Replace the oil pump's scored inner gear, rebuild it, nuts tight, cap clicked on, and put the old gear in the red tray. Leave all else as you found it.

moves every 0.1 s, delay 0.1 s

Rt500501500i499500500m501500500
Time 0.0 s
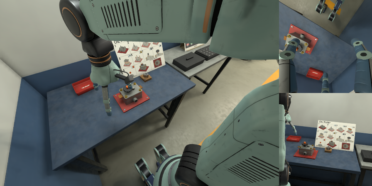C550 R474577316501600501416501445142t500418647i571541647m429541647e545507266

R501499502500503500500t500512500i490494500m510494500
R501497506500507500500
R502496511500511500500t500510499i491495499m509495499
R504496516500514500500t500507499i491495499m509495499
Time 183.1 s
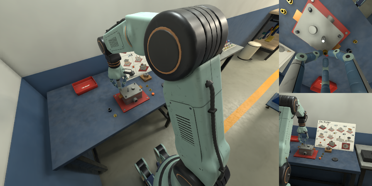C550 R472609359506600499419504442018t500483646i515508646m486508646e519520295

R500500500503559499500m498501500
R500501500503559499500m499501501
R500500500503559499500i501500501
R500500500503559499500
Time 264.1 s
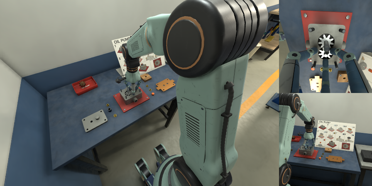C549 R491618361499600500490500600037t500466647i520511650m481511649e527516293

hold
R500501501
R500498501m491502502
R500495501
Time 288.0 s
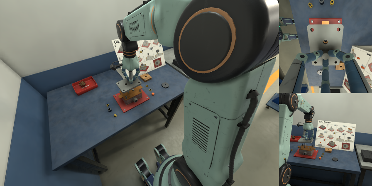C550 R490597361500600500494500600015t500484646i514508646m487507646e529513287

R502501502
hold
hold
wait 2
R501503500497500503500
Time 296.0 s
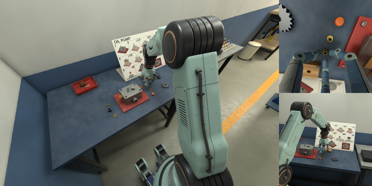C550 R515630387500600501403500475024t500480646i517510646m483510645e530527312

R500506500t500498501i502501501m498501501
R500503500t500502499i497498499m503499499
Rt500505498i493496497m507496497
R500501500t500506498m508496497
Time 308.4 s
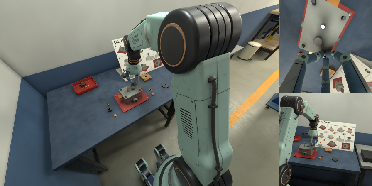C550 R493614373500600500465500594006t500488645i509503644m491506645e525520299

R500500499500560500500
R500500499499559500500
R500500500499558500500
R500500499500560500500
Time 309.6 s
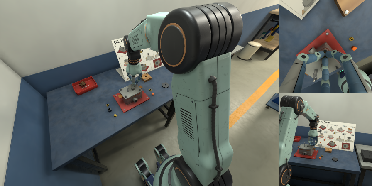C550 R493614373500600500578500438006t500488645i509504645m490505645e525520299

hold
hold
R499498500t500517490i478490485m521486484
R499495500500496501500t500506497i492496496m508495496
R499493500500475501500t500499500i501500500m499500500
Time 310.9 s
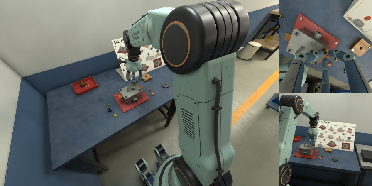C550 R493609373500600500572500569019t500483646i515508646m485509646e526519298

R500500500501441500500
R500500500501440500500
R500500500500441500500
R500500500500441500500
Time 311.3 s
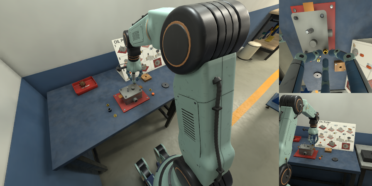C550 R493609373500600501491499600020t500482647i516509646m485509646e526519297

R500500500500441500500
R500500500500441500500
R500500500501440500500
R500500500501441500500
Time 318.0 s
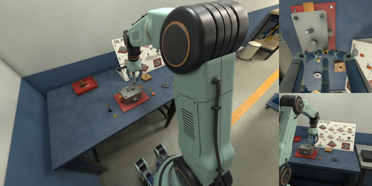C550 R493609373500600500491500600020t500482646i515509646m485509647e526519298

R500500500500441500500
R500500500500440500500
R500500500500440500500
R500500500501440500500
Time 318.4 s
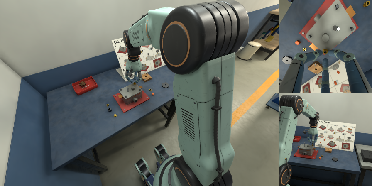C550 R493609373500600500417500555020t500482646i515509646m485509647e526519298

R500500500501441500500
R500500500500440500500
R500501500500441500500
R500506500501442500500
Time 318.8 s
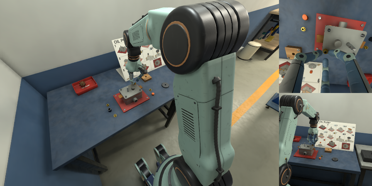C550 R493609373500600500405500468020t500482646i515509646m485509647e526519298

R500510500501441500500
R500511500501441500500
R500510500501445500500
R500506499500466500500
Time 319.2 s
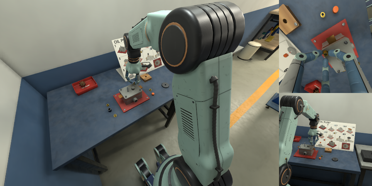C550 R493612373500600500465500406020t500482646i515509646m485509647e526519299

R500502500500488500500
hold
hold
R500500500500502500500t500505500i496498500m504498500
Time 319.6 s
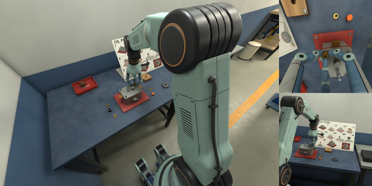C550 R493614373500600500495500400020t500482646i515509646m485509647e525520299

R500500500500508500500
R500500500500528500500t500505500i496498500m505498500
R500500500500548500500t500502499i498498499m503498498
R500500500500557500500t500510495i488493493m513492492
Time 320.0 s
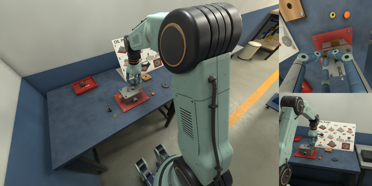C550 R493614373500600500476500403012t500486647i512507646m488507647e525520299

R500500500499558500500t500518490i478488485m521486485
R500499500499558500500t500521488i474486481m525484481
R500499500499559500500t500521488i474486481m525485481
R500499500500559500500t500520488i475487482m524485482
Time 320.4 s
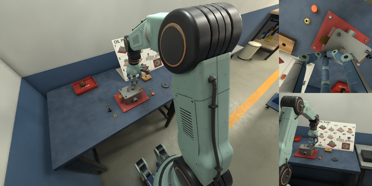C550 R493614373500600500410500456007t500489646i510506645m490506645e525520299

R500499500500560500500t500519488i476487482m523486482
R500499500499560500500t500518489i477488483m522486483
R500499500499559500500
R500499500500558500500
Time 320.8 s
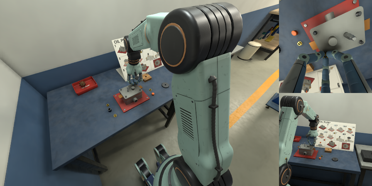C550 R493614373500600500405500532007t500489646i510505645m490506645e525520299

R500499500500559500500
R500499500499559500500
R500499500499558500500
R500498500500559500500
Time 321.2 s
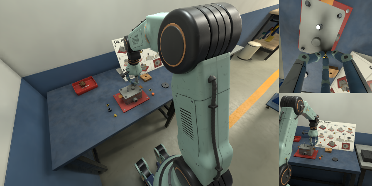C550 R493614373500600500475500597007t500489646i510506645m490506645e525520299

R500498500500559500500
R500499500500560500500
R500499500500559500500
R500498500500558500500
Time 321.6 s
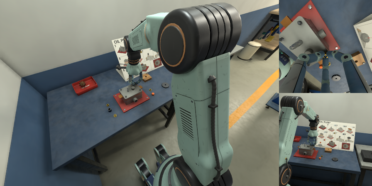C550 R493614373500600500561500580007t500489646i510506645m490506645e525520299

R500498500500559500500
R500498500500559500500
R500498500500559500500
R500498500500559500500
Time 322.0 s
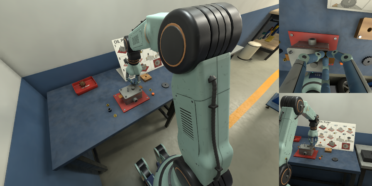C550 R493614373500600500599500514007t500489646i510506645m490506645e525520299

R500498500499555500500
R500498500500534500500i478488484m522486484
R500498500500512500500
hold
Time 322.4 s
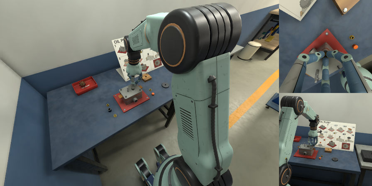C550 R493614373500600500578500438007t500489646i510506645m490506645e525520299

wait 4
R500497500
hold
hold
R500495500t500513492i483491489m517489489
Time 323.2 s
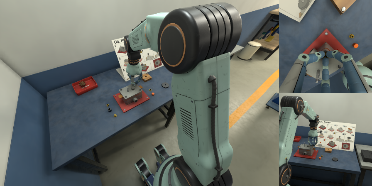C550 R493614373500600500576500434007t500489646i510506645m490506646e525520299

R500493500500496500500t500505498i494497497m506496497
R500491499501475500500t500499500i501500500m499500500
R500494499501453500500t500493501i505503501m496502500
R500493500500443500500t500492502i507504502m493504501
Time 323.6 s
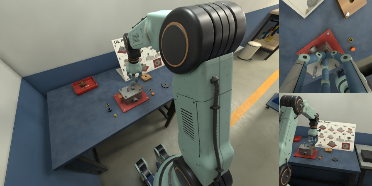C549 R493611373500600501590501456004t500490645i508505644m491505645e526519298

R500491500500441500500t500494501i506503501
R500494500500440500500t500496501i504502501m497502501
R500498500500441500500
R500500500500441500500m499501501
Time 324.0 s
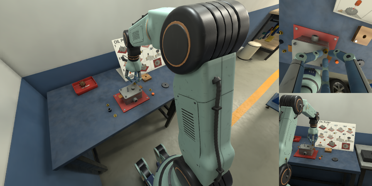C550 R493608373500600500591500542019t500482646i515509646m485508646e526519298

R500500500501441500500
R500500500501440500500
R500500500500440500500
R500500500500441500500
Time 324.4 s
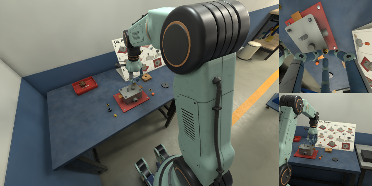C550 R493608373500600500524500597020t500482646i515509646m485509647e526519298

R500500500501441500500
R500500500501440500500
R500500500500440500500
R500500500500441500500
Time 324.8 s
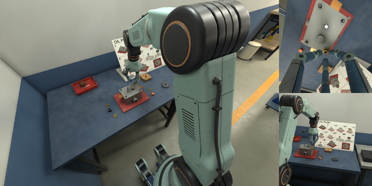C550 R493608373500600500439500579020t500482646i515509646m485509647e526519298

R500500500501441500500
R500500500501440500500
R500500500500441500500
R500500500500441500500
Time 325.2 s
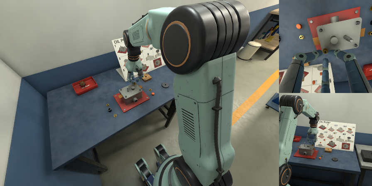C550 R493608373500600500400500502020t500482646i515509646m485509647e526519298

R500501500501441500500
R500506500501441500500
R500510500501441500500
R500511500501441500500
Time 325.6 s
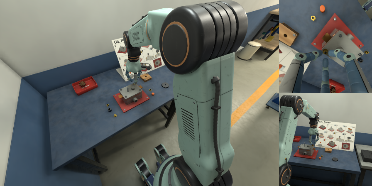C550 R493610373500600500436500423020t500482646i515509646m485509647e526519298

R500510500501446500500
R500506499500465500500
R500502500500488500500
hold
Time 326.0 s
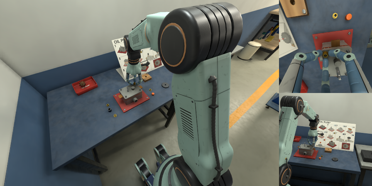C550 R493614373500600500494500400020t500482646i515509646m485509647e525520299

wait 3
R500501500
hold
R500501500
hold
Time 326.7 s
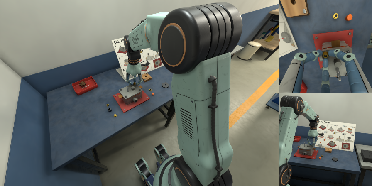C550 R493614373500600500494500400020t500482646i515509646m485509647e525520299

hold
hold
R500500500500502500500t500504501i497498501m505497500
R500500500500507500500
R500500500500527500500t500505500i496498500m505497500
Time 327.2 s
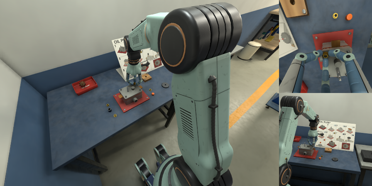C550 R493614373500600500492500400017t500484647i514508647m486508647e525520299

R500500500500547500500t500504498i496498498m504498498
R500500500499556500500t500507497i492495496m508495496
R500500500499559500500t500508496i491495495m509494494
R500500500499559500500i491495495m510494494
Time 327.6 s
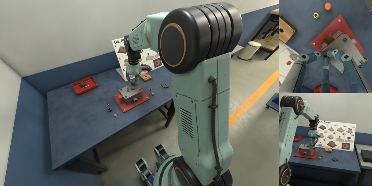C550 R493614373500600500429500429010t500487646i511506646m490506647e525520299

R500499500500559500500t500508496i490495495m510493494
R500499500499559500500t500509496i489494494m511493494
R500499500499559500500t500510495i488494493m512492493
R500499500499559500500t500511495i487493493m513492492
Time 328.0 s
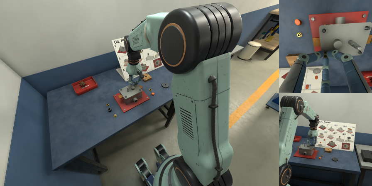C550 R493614373500600500401500510009t500487646i511506646m490506646e525520299

R500499500500559500500t500512494i486493492m514491491
R500499500500558500500i485492491m515491490
R500499500499559500500t500513493m516490489
R500499500499559500500t500514493i484491490m517489489
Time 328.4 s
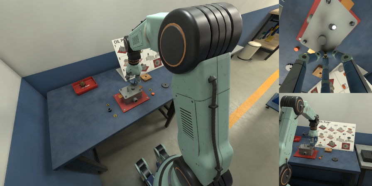C550 R493614373500600500445500584008t500488646i510506646m490506646e525520299

R500499500500559500500t500515492i483490489m518489488
R500499500500559500500
R500499500500559500500t500514493i484491490m517490489
R499499500499559500500
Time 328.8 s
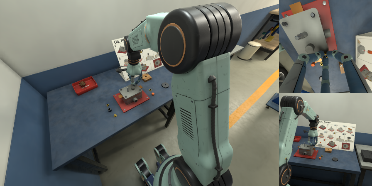C550 R493614373500600500531500595008t500488646i510506646m490506646e525520299

R499499500500559500500
R500499500500560500500t500513493i485491490m516490489
R500499500500559500500
R500499500500559500500t500512493i486491491m515490490
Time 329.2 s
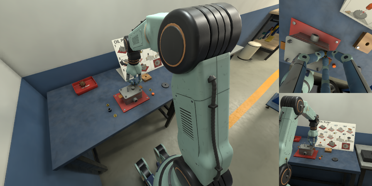C550 R493614373500600500593500536008t500488646i510506646m490506646e525520299

R500499500500559500500
R500499500500559500500t500512494
R500499500500555500500t500513493i485491491m516490490
R500499501500534500500i484491490m517490489
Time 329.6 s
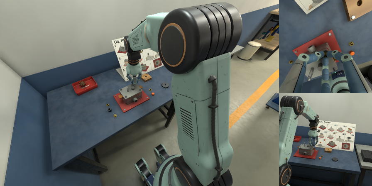C550 R493614373500600500587500451008t500488646i510506646m490506646e525520299

R500499501500513500500
hold
hold
R500496500t500510495i488493493m512492492
R500494500500495500500t500503499i496498498m504497498
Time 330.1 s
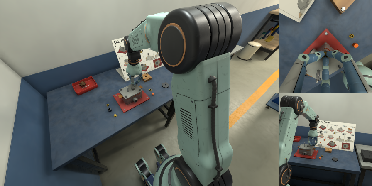C550 R493614373500600500575500434008t500488646i510506646m490506646e525520299

R500492501500475500500t500499500i501500500m499501500
R500492500500453500500t500497500i503502500m498502500
R500493500500443500500t500493501i506503501m494504501
R500491500500441500500
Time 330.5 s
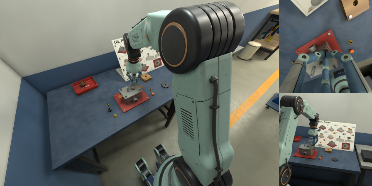C549 R493612373500600500589500455007t500488646i510506645m491506646e526519299

R500494500501440500500m496502500
R500498500501441500500i502501500
R500500500500441500500t500499500
R500500500500441500500
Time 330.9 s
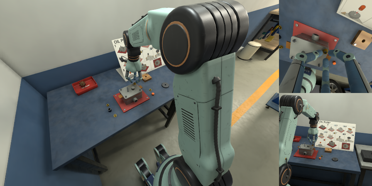C550 R493609373500600501586500552020t500482647i515509646m485509646e526519298

R500500500500441500500
R500500500500440500500
R500500500500440500500
R500500500500440500500
